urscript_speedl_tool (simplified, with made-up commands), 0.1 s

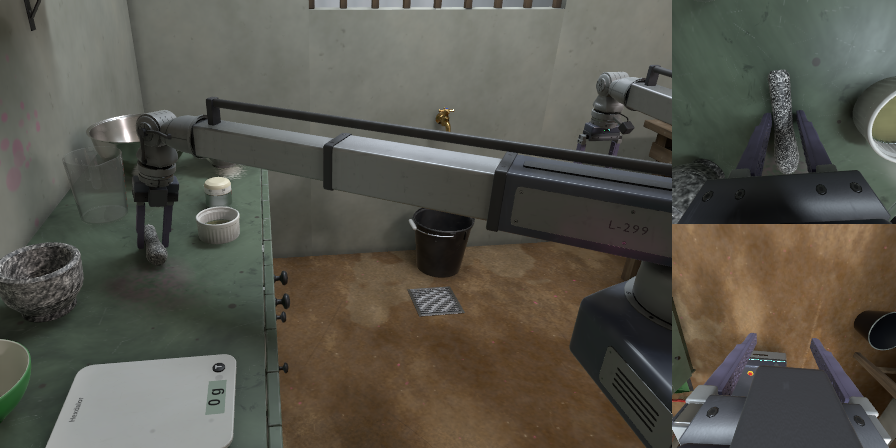R 696 531 1346, 0 100 0, 99 0 13, 80. L -365 527 944, -18 98 -1, 89 17 41, 36. Camera 1365, 0 46 89, 100 -1 0

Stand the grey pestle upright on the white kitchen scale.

right: speedl(in_tool([0.000, 0.000, 0.000, 0.00, 0.00, 0.00]), a=5)
right: rq_move(0)
left: speedl(in_tool([0.000, 0.000, 0.000, 0.06, 0.02, 0.00]), a=5)
left: rq_move(255)
